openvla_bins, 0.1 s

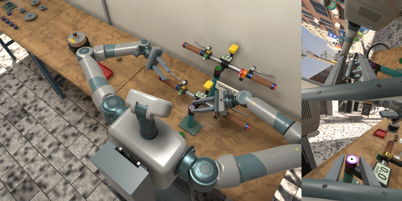R 229 34 1251, -85 16 50, 17 -82 55, 45. L 80 -136 1238, 45 69 -56, -36 72 59, 40. Base. Camera 1279, -9 -57 -82

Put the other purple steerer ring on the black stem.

129 127 127 128 128 128 99 128 128 128 128 128 128 80 128 128 128
